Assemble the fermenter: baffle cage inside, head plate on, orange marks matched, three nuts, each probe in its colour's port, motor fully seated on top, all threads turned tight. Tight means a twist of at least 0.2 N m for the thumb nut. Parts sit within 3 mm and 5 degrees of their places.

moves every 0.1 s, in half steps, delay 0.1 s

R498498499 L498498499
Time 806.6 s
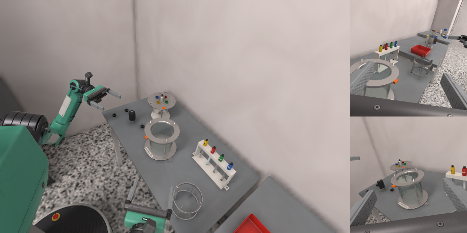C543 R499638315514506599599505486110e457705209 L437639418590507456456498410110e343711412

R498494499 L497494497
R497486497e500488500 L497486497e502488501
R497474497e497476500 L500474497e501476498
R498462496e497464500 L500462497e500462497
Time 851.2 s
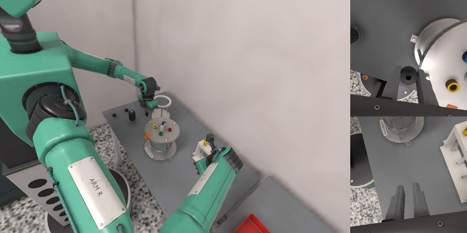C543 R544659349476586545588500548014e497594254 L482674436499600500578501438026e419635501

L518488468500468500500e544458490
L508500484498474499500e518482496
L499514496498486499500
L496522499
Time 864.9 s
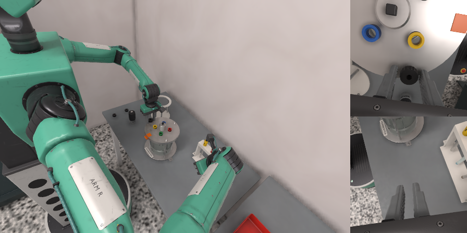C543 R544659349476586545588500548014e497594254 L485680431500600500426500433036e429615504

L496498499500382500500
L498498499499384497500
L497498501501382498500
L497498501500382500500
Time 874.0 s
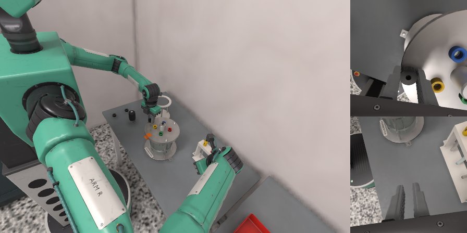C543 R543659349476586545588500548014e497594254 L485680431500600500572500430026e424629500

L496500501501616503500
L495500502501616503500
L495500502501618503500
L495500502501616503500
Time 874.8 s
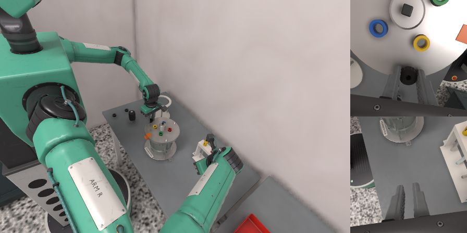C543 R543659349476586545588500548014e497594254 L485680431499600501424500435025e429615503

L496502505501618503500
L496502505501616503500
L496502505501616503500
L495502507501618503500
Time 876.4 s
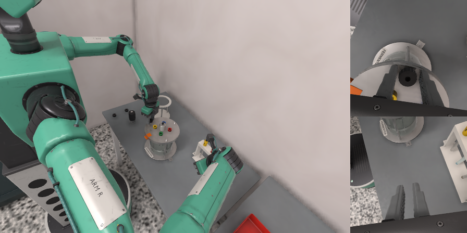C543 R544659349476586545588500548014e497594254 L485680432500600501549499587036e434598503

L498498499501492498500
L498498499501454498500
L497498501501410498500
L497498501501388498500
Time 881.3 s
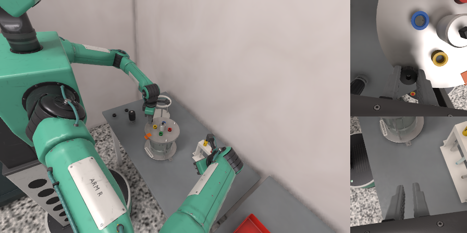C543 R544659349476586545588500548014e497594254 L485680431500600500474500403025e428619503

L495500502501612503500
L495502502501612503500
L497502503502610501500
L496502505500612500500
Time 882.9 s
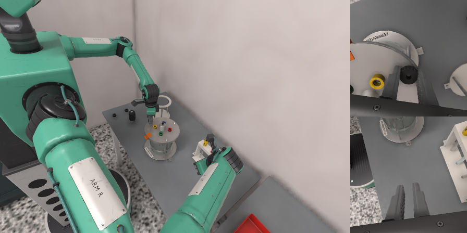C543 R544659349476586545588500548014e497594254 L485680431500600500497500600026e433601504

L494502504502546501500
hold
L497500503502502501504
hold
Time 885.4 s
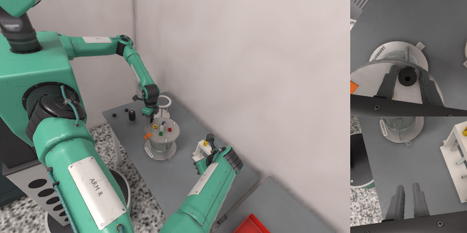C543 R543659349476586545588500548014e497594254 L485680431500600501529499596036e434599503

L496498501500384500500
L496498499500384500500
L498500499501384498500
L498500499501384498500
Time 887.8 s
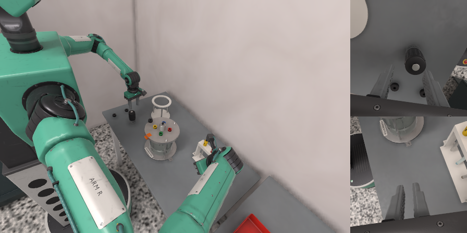C543 R543659349476586545588500548014e497594254 L449691477500600499438499422048e375611530

L438548578502470501500
L442550573502466501500e433496503
L447552566500464500500
L457550555500464500500
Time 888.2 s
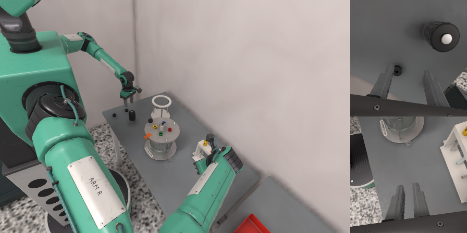C543 R543659349476586545588500548014e497594254 L438700490499600499454499411048e363611531

L466548541500464500500
L479542524500466500500
L489536513500474500500
L496530505501484498500
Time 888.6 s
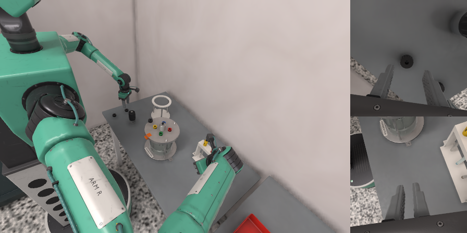C543 R543659349476586545588500548014e497594254 L431711500499600499481499402048e355613530

L497520501
hold
L498500499500500500500
hold
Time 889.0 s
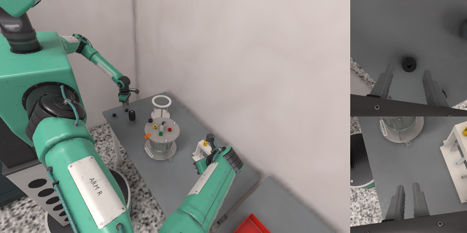C543 R543659349476586545588500548014e497594254 L431715500500600499486499401048e355614529

hold
L501522498502498501500
L501542496
L501546498502498501500
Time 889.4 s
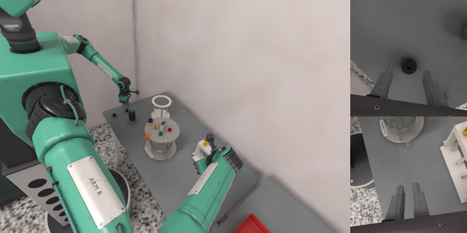C543 R543659349476586545588500548014e497594254 L431718500500600500487500401048e356615529

L500534500
L497520501
L498506499
hold
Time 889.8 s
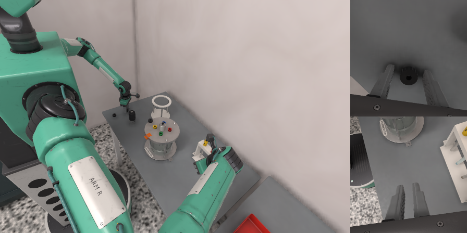C543 R543659349476586545588500548014e497594254 L431724500499600501487500401048e359619528

L498498499501500498466
hold
L498498499500500500500
hold
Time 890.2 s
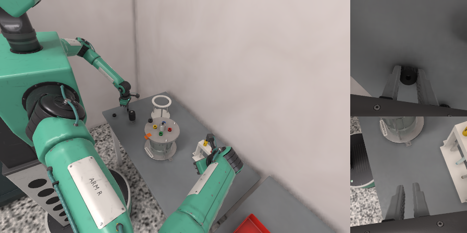C543 R543659349476586545588500548014e497594254 L431724500500600501487501401026e359619528

hold
hold
L498478499500494500500e501486504
L501458498500488500500
L506440496500476500500
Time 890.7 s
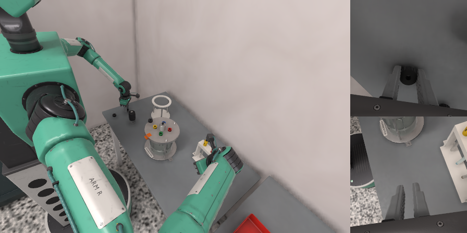C543 R543659349476586545588500548014e497594254 L431722500500600501489501401025e359618528

L510434489500466500500
L521432482500462500500
L530436477500462500500
L539442469500462500500
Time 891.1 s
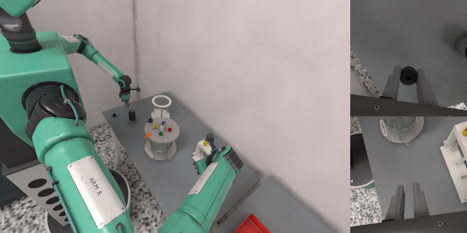C543 R543659349476586545588500548014e497594254 L434709498500600501510501401025e357614529

L548446462500460500500
L559450455500462500500e565506498
L568454448500462500500e576508496
L573458444500462500500e587514489
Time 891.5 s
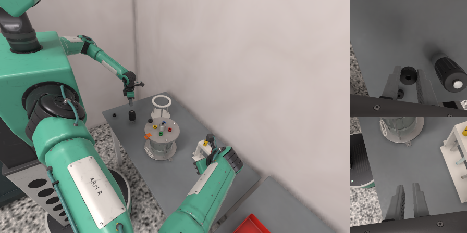C543 R543659349476586545588500548014e497594254 L444698490500600500537501407025e366615529

L577464441500462500500e592518482
L577468439500462500500e593518478
L576470442501462498500
L574470444501462498500
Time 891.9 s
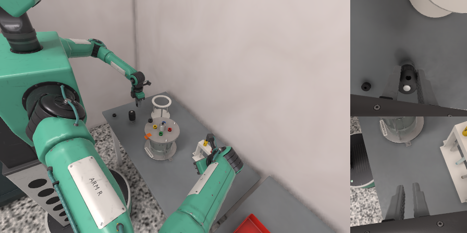C543 R544659349476586545588500548014e497594254 L460691478499600500561501421025e384618526

L576470442501460498500
L574472444500460500500
L574470444498462499500
L573470445501462498500
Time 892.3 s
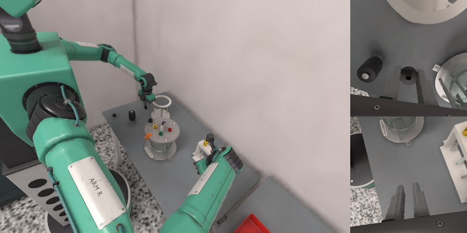C543 R543659349476586545588500548014e497594254 L477685466499600500581501441025e402621519

L574472444501462498500
L574472444501462498500e581498446
L574470442501464498500e580492444
L577468441501468498500
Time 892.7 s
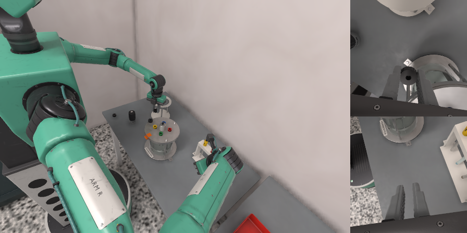C543 R544659349476586545588500548014e497594254 L493679455499600500594501466025e419622509

L582470438498470499500
L582472438498468499500
L577476441501464498500
L564482451501462498500
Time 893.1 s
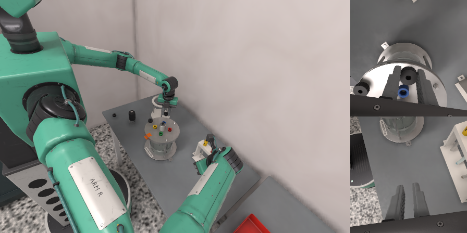C543 R544659349476586545588500548014e497594254 L512673440499600499600501492025e438620491

L548492462501464498500
L527500478501468498500
L512506490501474498500
L503514497498484499500
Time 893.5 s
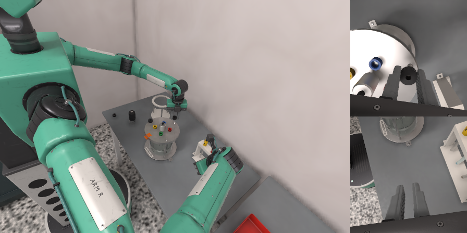C543 R544659349476586545588500548014e497594254 L521672433500600500599500517025e444620483

L498520499498494499500
L497514501
L497506501
hold
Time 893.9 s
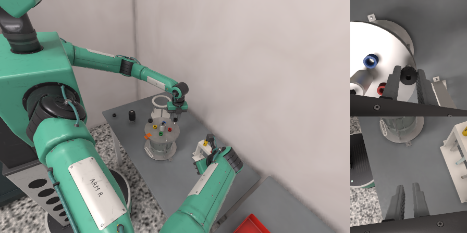C543 R543659349476586545588500548014e497594254 L522676433500600499598500521025e443621483

hold
hold
L497500501500498500500
L497504501
L496506501
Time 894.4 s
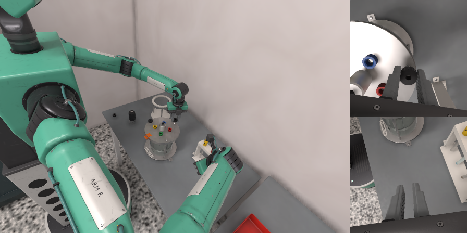C543 R543659349476586545588500548014e497594254 L522676433500600500598500522025e443621483

L496506501
L496508501
L497508501
L498508499
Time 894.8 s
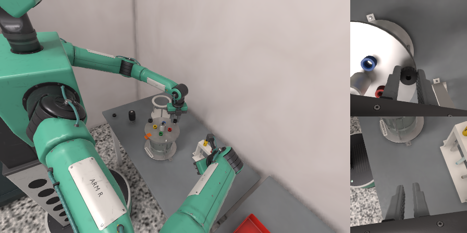C543 R543659349476586545588500548014e497594254 L522678433500600500598500522025e443623482

L498508499
hold
L497504501501500498500
hold
hold
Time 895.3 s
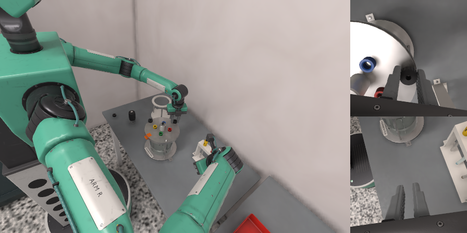C543 R543659349476586545588500548014e497594254 L522679433500600500598501522025e443623482

L497498501500500500500
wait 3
L497500501501544498500
L497504501501588498500
L497504501500608500500
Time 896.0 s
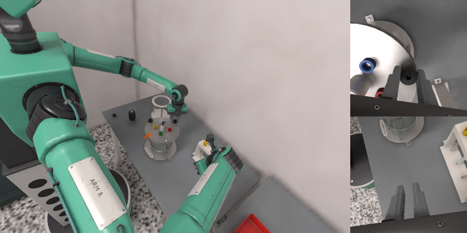C543 R543659349476586545588500548014e497594254 L522679433500600500599500511025e443622482

L496504501500610500500
L496504501500610500500
L496504501500610500500
L496504501500610500500
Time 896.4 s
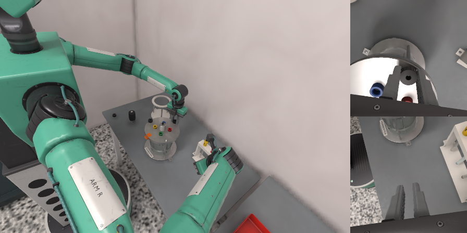C543 R544659349476586545588500548014e497594254 L522679433500600500572500431025e445617484

L496504501500612500500
L493504502500612500500
L493504502500610500500
L493504502500610500500
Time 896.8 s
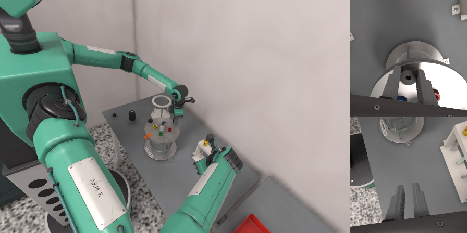C543 R544659349476586545588500548014e497594254 L522679433500600500501500400025e445613484

L493504502500610500500
L492504504499610502500
L494504504499612502500
L494504504499612502500
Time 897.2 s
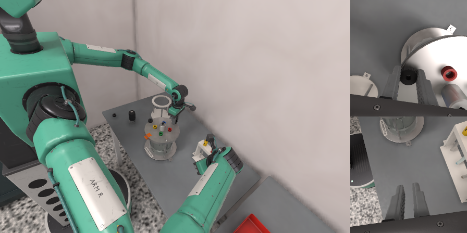C543 R543659349476586545588500548014e497594254 L522679433500600499438500422025e446611485

L494504504499610502500
L494504504499610502500
L494504504499612502500
L495504507501610503500
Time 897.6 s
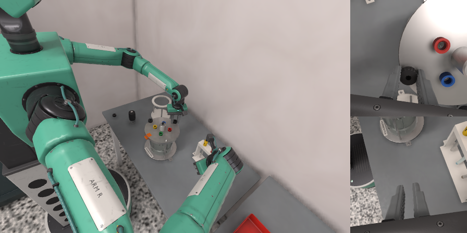C543 R543659349476586545588500548014e497594254 L522679432500600499401500489025e447608485

L495504507502610501500
L495504507502610501500
L496504505501612503500
L496504505502612501500
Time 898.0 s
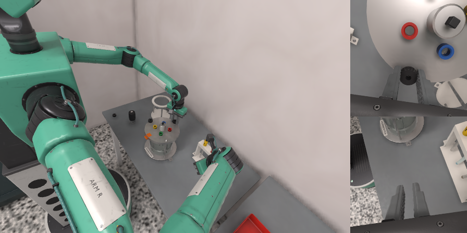C543 R543659349476586545588500548014e497594254 L522679432500600499422500563025e447606485

L496504505500610500500
L496504505502610501500
L496504505502604501500
L496504505500576500500
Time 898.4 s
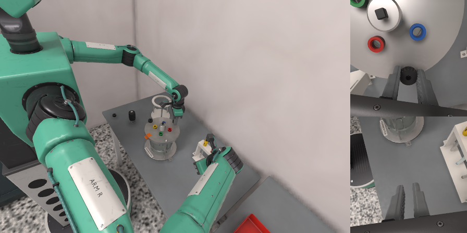C543 R543659349476586545588500548014e497594254 L522679433500600500501500600025e448604485

L497504503500540500511
L497504503502516501500
hold
hold
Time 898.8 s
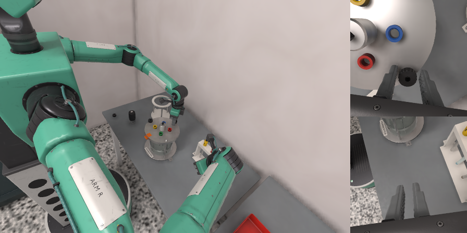C543 R544659349476586545588500548014e497594254 L522680433499600500527500596036e448604485

L497496501500492500500
L497496501500454500500
L497498501500410500500e499514496
L498498499501388498500
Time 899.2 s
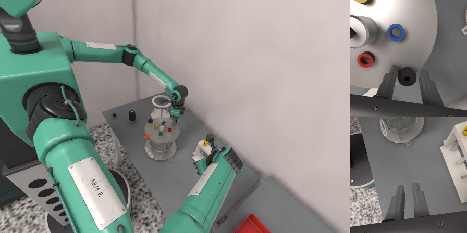C543 R543659349476586545588500548014e497594254 L522679433499600500515500599036e448604485

L496500501501382498500
L496498501500384500500
L497498501500384500500
L498498499501382498500
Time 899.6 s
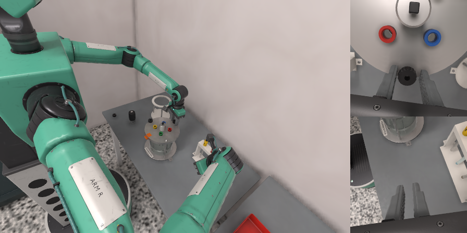C543 R543659349476586545588500548014e497594254 L522680433499600500439499579036e447606485

L498498499501382498500
L496498501500384500500
L497498501500382500500
L497498501500384500500
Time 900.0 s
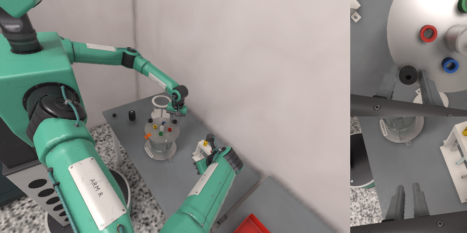C543 R544659349476586545588500548014e497594254 L522679433499600499400499507036e447608485

L498498499501384498500
L498498499501382498500
L496498499500384500500e498520493
L496498501500384500500
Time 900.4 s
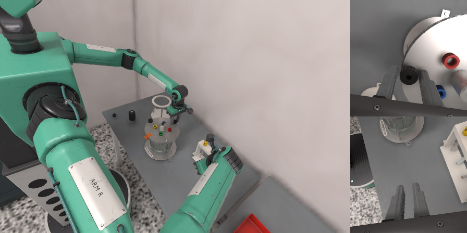C543 R543659349476586545588500548014e497594254 L522680433500600499436499423036e446612485

L496498501500384500500
L497498501503384499500
L498498499502384501500
L498498499500384500500
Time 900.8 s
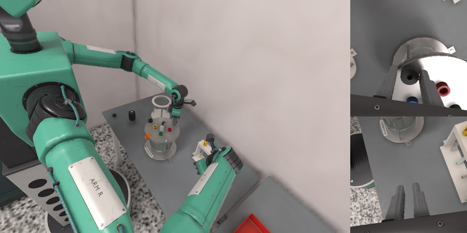C543 R543659349476586545588500548014e497594254 L522680433500600499503499400036e445614485

L498496499501382498500
L497498501501382498500
L497498501500384500500
L497498501500384500500
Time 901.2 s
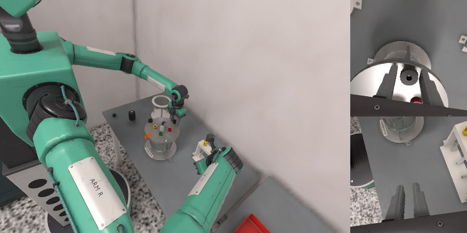C543 R543659349476586545588500548014e497594254 L522680433500600500582500443036e444618484

L498498499500384500500
L496498499500382500500
L497498501500390500484
L497498501500422500500
